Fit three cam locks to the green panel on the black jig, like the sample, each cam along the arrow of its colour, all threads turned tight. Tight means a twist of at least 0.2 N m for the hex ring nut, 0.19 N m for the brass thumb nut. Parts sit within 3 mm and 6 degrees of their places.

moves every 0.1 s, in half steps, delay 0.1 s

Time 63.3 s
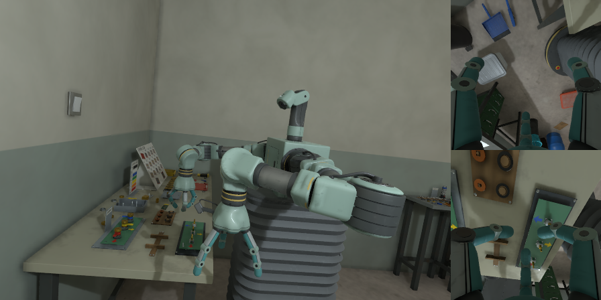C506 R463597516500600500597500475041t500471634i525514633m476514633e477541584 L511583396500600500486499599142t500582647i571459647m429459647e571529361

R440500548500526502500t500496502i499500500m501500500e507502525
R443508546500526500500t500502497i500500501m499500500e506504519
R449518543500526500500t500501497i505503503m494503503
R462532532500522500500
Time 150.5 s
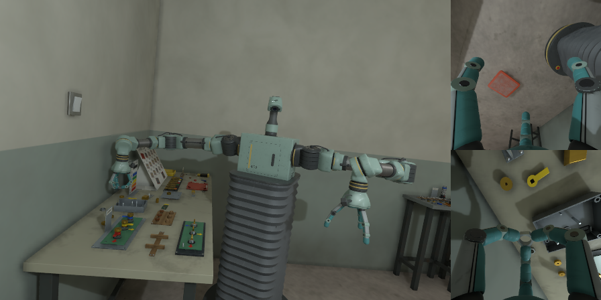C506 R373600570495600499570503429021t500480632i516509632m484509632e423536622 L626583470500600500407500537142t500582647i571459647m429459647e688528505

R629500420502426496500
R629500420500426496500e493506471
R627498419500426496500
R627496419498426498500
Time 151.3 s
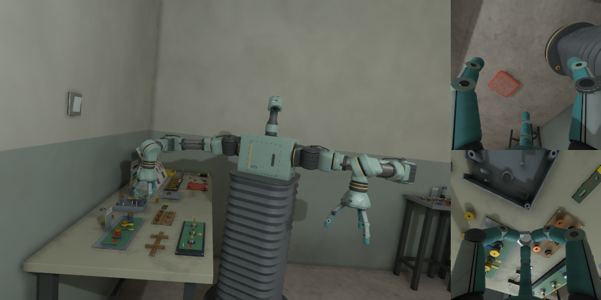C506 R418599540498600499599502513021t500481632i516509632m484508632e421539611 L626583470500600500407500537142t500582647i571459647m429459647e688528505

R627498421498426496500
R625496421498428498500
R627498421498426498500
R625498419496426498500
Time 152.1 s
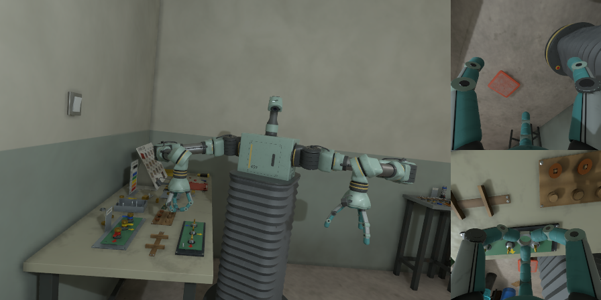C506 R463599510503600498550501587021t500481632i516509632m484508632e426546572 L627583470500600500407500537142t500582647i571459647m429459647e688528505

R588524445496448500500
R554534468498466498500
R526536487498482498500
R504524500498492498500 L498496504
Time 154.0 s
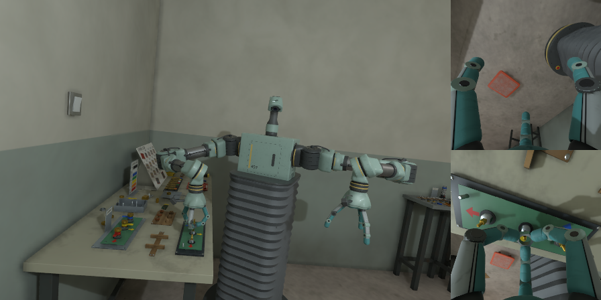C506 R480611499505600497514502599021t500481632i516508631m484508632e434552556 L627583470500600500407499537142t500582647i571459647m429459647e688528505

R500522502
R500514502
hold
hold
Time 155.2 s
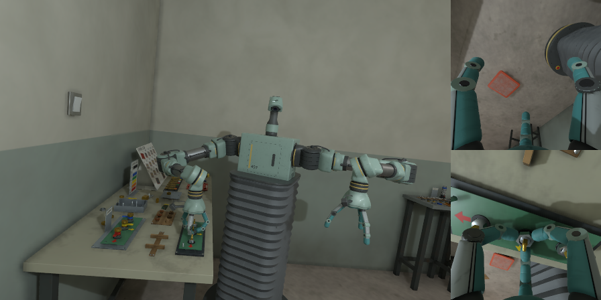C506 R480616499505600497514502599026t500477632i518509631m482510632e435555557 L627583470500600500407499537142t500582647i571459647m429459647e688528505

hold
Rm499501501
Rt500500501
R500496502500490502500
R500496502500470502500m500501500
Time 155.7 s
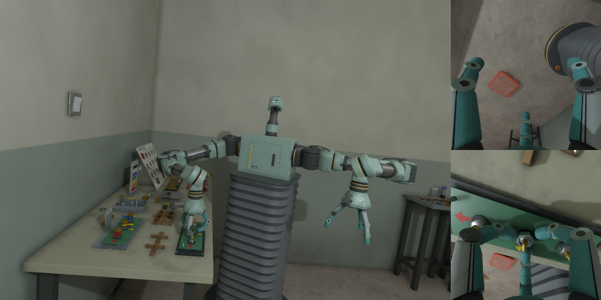C506 R480616499505600497514502599035t500474632i522512632m478512633e435555557 L627583470500600500407499537142t500582647i571459647m429459647e688528505

R500496502498442502500
R500498502498416504500
R500498504496396504500i500501501
R500496502496386504500
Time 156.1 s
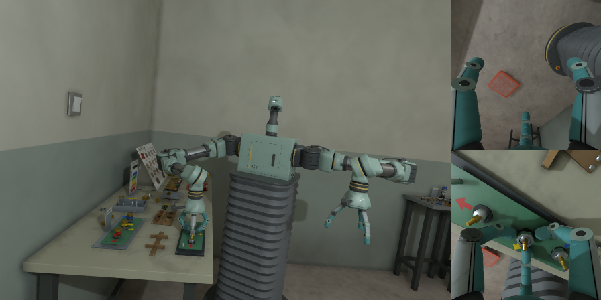C506 R480616499504600497485503599035t500474633i522512632m478513633e434552556 L627583470500600500407499537142t500582647i571459647m429459647e688528505

R500496502498382504500i500501500
R500496502498382504500
R500496502498380504500
R500496502498380504500
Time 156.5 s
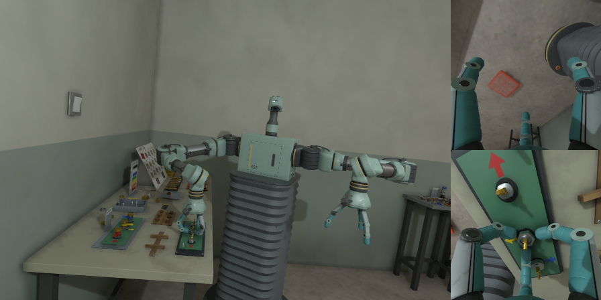C506 R480615499503600498424503565035t500474633i522513633m478513633e434545553 L627583470500600500407500537142t500582647i571459647m429459647e688528505

R500496502498380504500
R500496502498382502500
R498496502500382502500
R498498502500380502500
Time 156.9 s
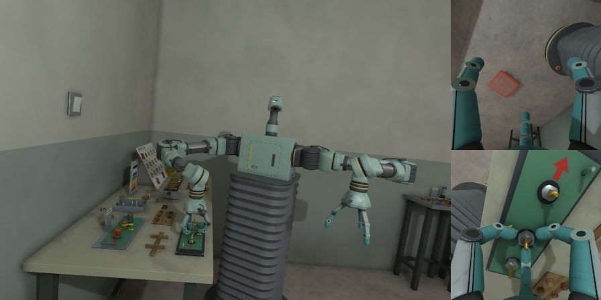C506 R480615499502600498400502497035t500474633i522513632m478513633e434539551 L627583470500600500407500537142t500582647i571459647m429459647e688528505

R500498502500380502500
R500496502500380502500
R500496502500382502500
R500496502500386502500
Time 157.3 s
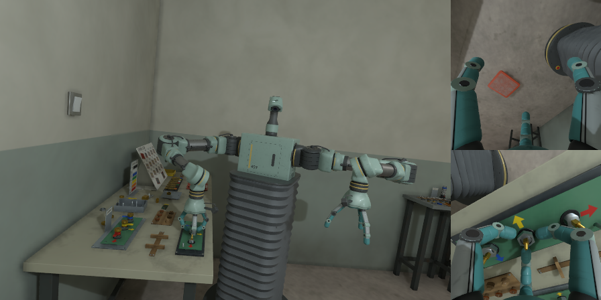C506 R480615498501600499428501431035t500474633i522513632m478513633e435533549 L627583470500600500407500537142t500582647i571459647m429459647e688528505

R500496502500402502500
R500496502500424502500
R500498504500452500500
R498498504500476500500
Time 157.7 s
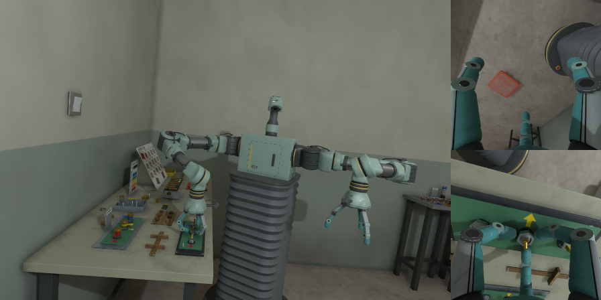C506 R480615498500600500482500402035t500474633i522513632m478513633e436528547 L627583470500600500407499537142t500582647i571459647m429459647e688528505

hold
hold
R500498502
R500498502500500500500
hold
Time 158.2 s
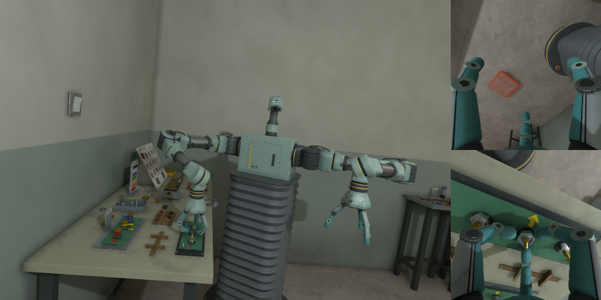C506 R480615498500600500492500400035t500474633i522513632m478513633e436528547 L627583470500600500407499537142t500582647i571459647m429459647e688528505

hold
Rt500505500i496497500m504497500
R500500504
Rt500505500m504497500
R500500504500508500500t500503500i496498500m504497500e500514498
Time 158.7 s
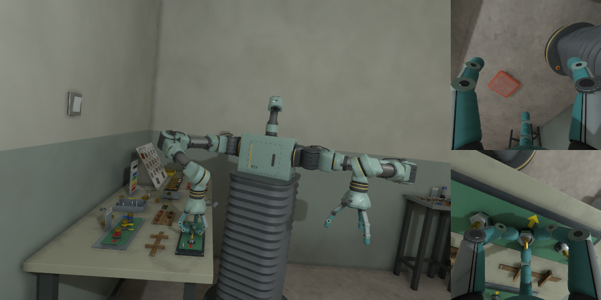C506 R480615498500600500492500400027t500479633i519511632m481511633e436528547 L627583470500600500407499537142t500582647i571459647m429459647e688528505

R500498502500548500500t500503500i496498500m505498500
R500498502500596500500t500503500i496498500m505498500
R500498504500630500500t500499499i499500499m501499499
R500500504500640500500t500507495i489494493m510493492
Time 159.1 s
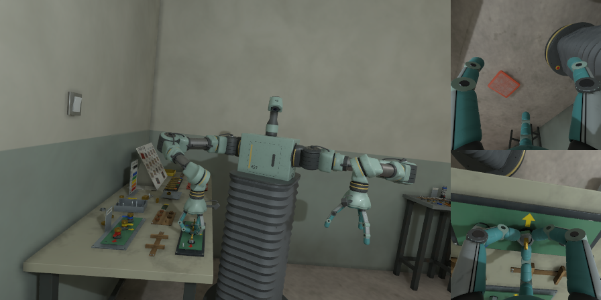C506 R480615499500600500458500409022t500481633i517509633m484510634e436530547 L627583470500600500407499537142t500582647i571459647m429459647e688529505

R500500504500642500500t500514489i480489483m519488482
R500498502500642500500t500519486i475486477m525485476
R500498504500642500500t500518487
R500498504498642502500
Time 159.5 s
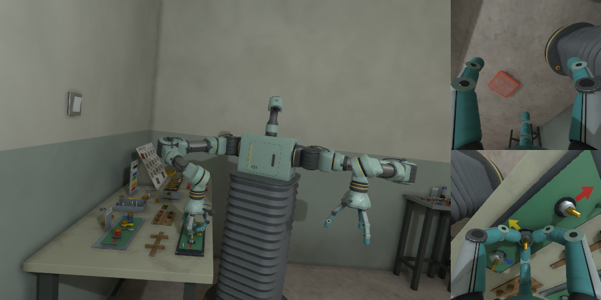C506 R480615498500600501401500483019t500482631i515510632m484508632e435538550 L627583470500600500407499537142t500582647i571459647m429459647e688529505

R500498504498642502500
R500498504500642502500i477485478
R500498504500642500500
R500498504500642500500e503546510
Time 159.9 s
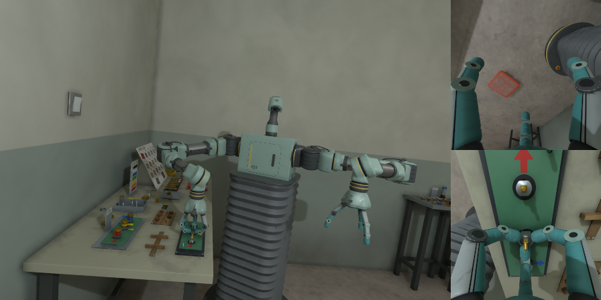C506 R480615498500600500417500556019t500482631i515510632m484508632e435542551 L627583470500600500407499537142t500582647i571459647m429459647e688529505

R500498504500642500500
R500498504500642500500
R500498504500642500500
R500498504500642502500
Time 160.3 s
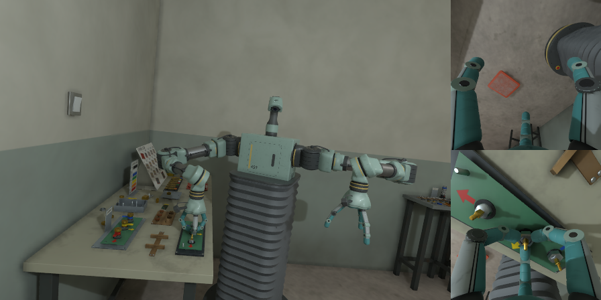C506 R480615498500600500490500599019t500482631i515510632m484508632e435550553 L627583470500600500407499537142t500582647i571459647m429459647e688529505

R500498504500642502500
R500498504500642500500
R500498504500642500500e515548506
R500498502500642500500i478484477m526488476
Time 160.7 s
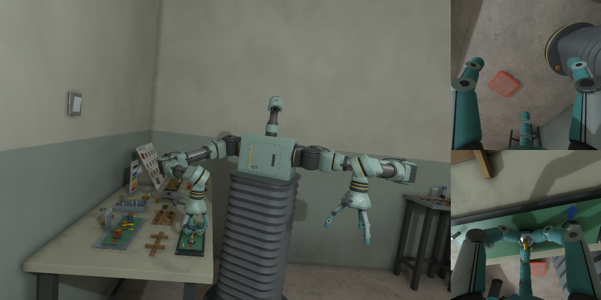C506 R480615498500600500569500572019t500482632i515510632m484508632e437557554 L627583470500600500407499537142t500582647i571459647m429459647e688529505

R500498502500642500500
R500498502500642500500
R500498504500640500500
R500498504500638500500e512524501
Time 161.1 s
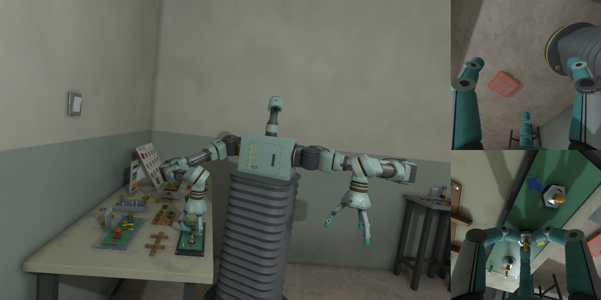C506 R480615498500600500600500493019t500482632i515510632m484508632e439565556 L627583470500600500407499537142t500582647i571459647m429459647e688529505

R500498504500636500500e506512501
R500498504500632500500e504506498
R500498504500598500500
R500498504500554500500
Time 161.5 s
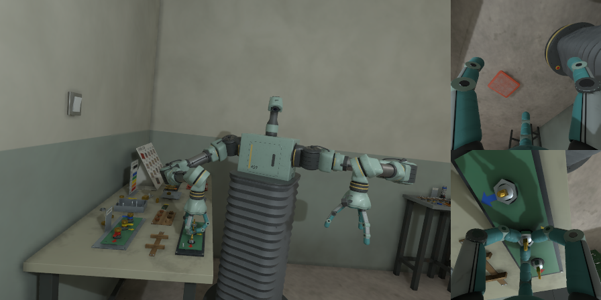C506 R480615498500600500563500422019t500482632i515510632m484508632e441569556 L627583470500600500407499537142t500582647i571459647m429459647e688529505

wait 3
Rt500511493i485489487m518492487
Rt500502499i497498498m504498498
Rt500499500i501500500m499500500
Rt500497500i502501500m498501500
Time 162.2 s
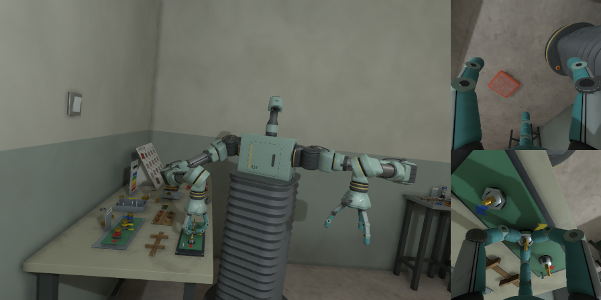C506 R480615499500600500550501414020t500482632i515510632m483508632e442570556 L627583470500600500407499537142t500582647i571459647m429459647e688529505

Rt500496500i503502500m497502500
Rt500494500i505503500m496503500
Ri505502500m496503500
Rt500497501m498502500
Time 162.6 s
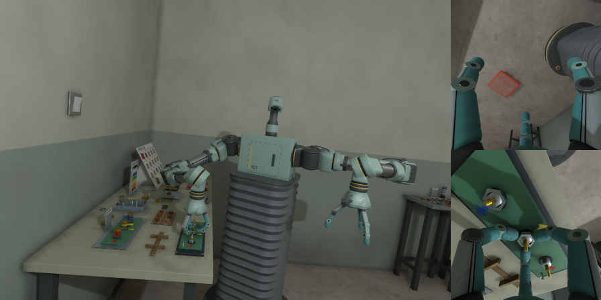C506 R480615499500600501551501414030t500477632i519512632m480511633e442570556 L627583470500600500407500537142t500582647i571459647m429459647e688529505

hold
hold
R500496500498482500500e492482497
R500496500498436500500e477442489
R498494502500392500500e469418487
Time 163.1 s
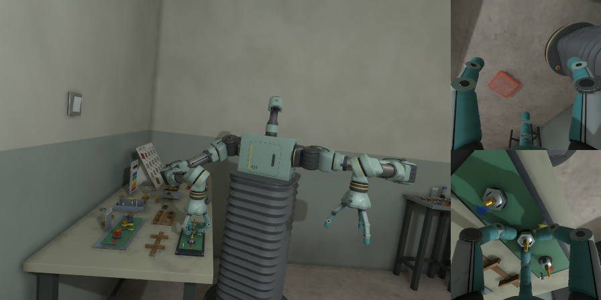C506 R480615499500600500553500415034t500475633i521513632m478512633e441569556 L627583470500600500407499537142t500582647i571459647m429459647e688529505

R498496504500366498500
R500496504500360498500
R500498502500360498500
R500496502500358500500
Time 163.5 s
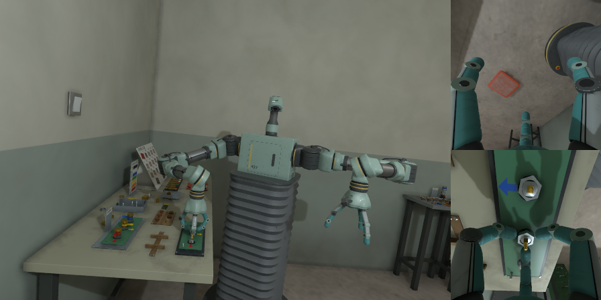C506 R480615499500600500596500471034t500475633i521513632m478512633e437557554 L627583470500600500407499537142t500582647i571459647m429459647e688528505

R498498502500358500500
R500498502500358500500
R500498502500358500500
R500496502500358500500
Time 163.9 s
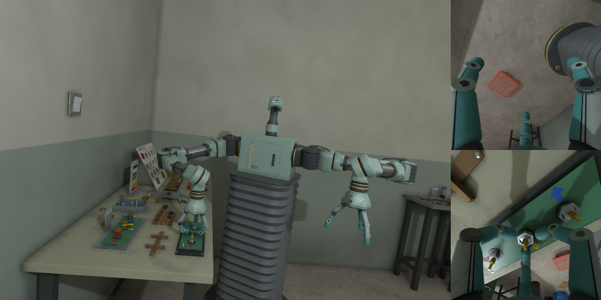C506 R480615499500600500584500555034t500475633i521513632m478512633e435549552 L627583470500600500407499537142t500582647i571459647m429459647e688528505

R500496504500358500500
R500498504500358498500
R500498504500358498500
R498498502500360500500
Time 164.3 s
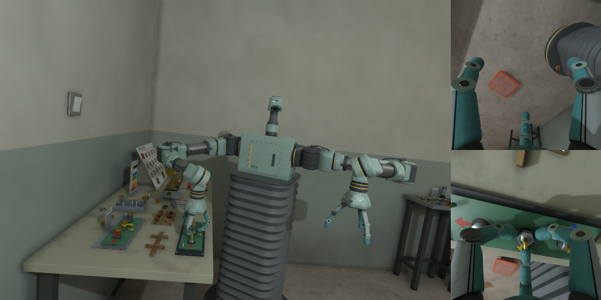C506 R480615499500600500501500600034t500475633i521513632m478512633e435540550 L627583470500600500407499537142t500582647i571459647m429459647e688528505

R498496502500362500500e503474490
R500498502500362500500
R500498502500360498500
R500498502500360498500
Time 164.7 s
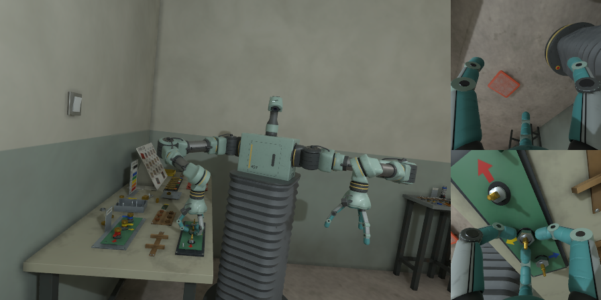C506 R480615499500600500433500574034t500475633i521513632m478512633e435536549 L627583470500600500407500537142t500582647i571459647m429459647e688528505

R500496502500358500500
R500498502500358500500
R500496502498358500500
R500498504500358498500
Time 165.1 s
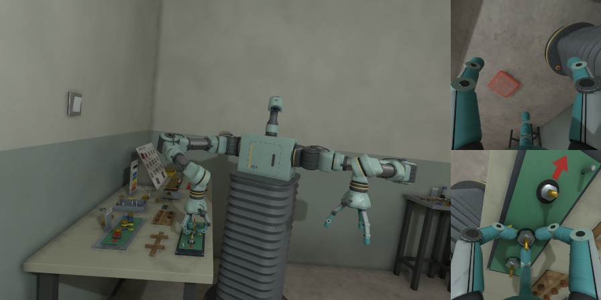C506 R480615499500600500400500496034t500475633i521513632m478512633e436530547 L627583470500600500407500537142t500582647i571459647m429459647e688528505

R498498504500358498500
R498498502500372500500
R498498502500416500500
hold
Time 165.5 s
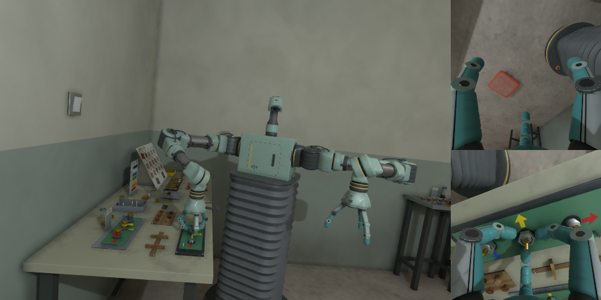C506 R480615499500600500437500422034t500475633i521513632m478512633e437525546 L627583470500600500407500537142t500582647i571459647m429459647e688529505

hold
hold
Rt500503500i499499500m502500500
Rt500507500i496497500m505498500
R500498500t500506500
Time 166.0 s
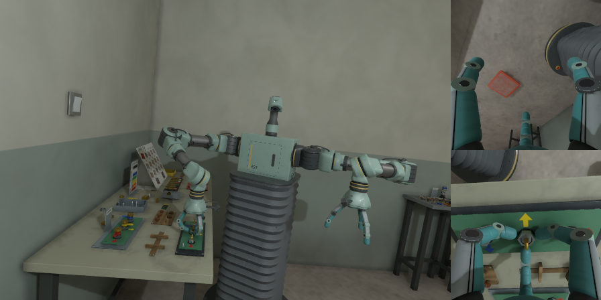C506 R480615499500600500451500413033t500475633i521513632m479512633e438524545 L627583470500600500407499537142t500582647i571459647m429459647e688529505

Rt500504500i496498500m504497500
Rt500503500i496498500m504497500
Rt500498500i496498501m504497500
Ri496497500m500500499
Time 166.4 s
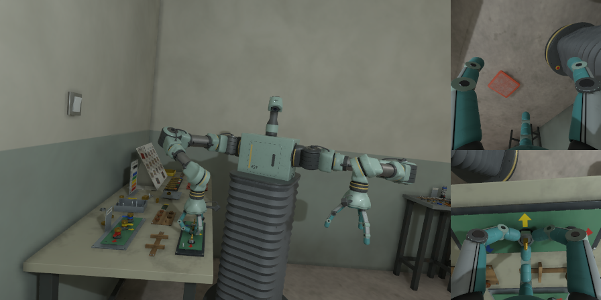C506 R480615498500600500451500413022t500481633i516510633m484509633e438524545 L627583470500600500407499537142t500582647i571459647m429459647e688529505

Rt500505497i494496496m508496495
Rt500514491i484491486m517490486
Rt500516490i482490484m520489484
Rt500514491m519489485
Ri483490486
hold
R500498504500532500500
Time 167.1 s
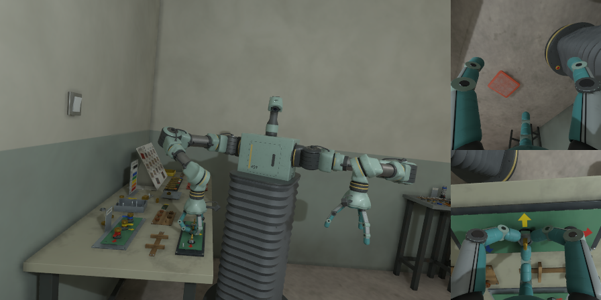C506 R480615498500600500451500413019t500482632i515509632m485509632e438524545 L627583470500600500407499537142t500582647i571459647m429459647e688529505

R500498504500578500500
R500500504500618500500
R500500504500634500500i482490485m520489484
R500500504500636500500t500516489i480488482m522487481
